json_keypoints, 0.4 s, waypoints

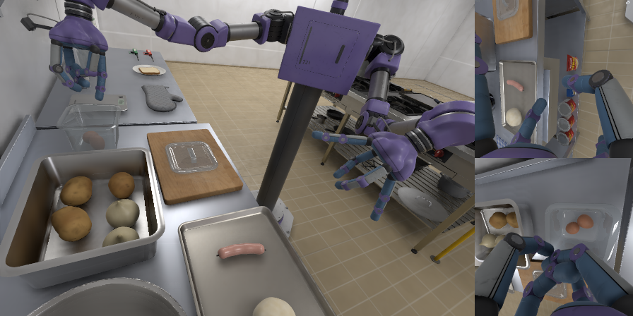R 726 -687 212, 32 9 -94, -92 27 -28, 40, tips 0 -14 168, -14 0 153, -1 46 191, 25 0 113. L 709 82 150, 7 -60 -79, -97 13 -19, 45, tips 0 32 179, 143 0 160, 0 -32 179, -146 0 158. Camera 1248 -158 510, -81 -8 -58, -23 96 18
{"right": {"points": [687.7, -698.8, 325.4, 753.4, -695.4, 220.7, 697.9, -679.3, 203.7], "thumb": [0.0, -13.6, 167.8], "index": [-14.1, 0.0, 153.1], "middle": [-0.6, 46.3, 191.4], "ring": [25.4, 0.0, 113.2]}, "left": {"points": [700.6, 154.6, 245.1, 677.8, 86.6, 143.6, 740.9, 77.9, 156.1], "thumb": [0.0, 32.3, 178.6], "index": [143.4, 0.0, 160.0], "middle": [0.2, -32.2, 178.5], "ring": [-145.7, 0.0, 157.9]}}

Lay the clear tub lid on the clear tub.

{"right": {"points": [687.7, -698.8, 325.4, 763.2, -698.3, 223.6, 688.2, -676.6, 200.7], "thumb": [0.0, -32.5, 178.8], "index": [-16.0, 0.0, 151.7], "middle": [0.1, 50.7, 191.4], "ring": [26.0, 0.0, 113.2]}, "left": {"points": [700.6, 154.4, 245.2, 678.0, 86.3, 143.7, 740.7, 77.7, 156.1], "thumb": [0.0, 32.4, 178.6], "index": [146.4, 0.0, 157.0], "middle": [0.2, -32.9, 178.6], "ring": [-145.2, 0.0, 158.2]}}
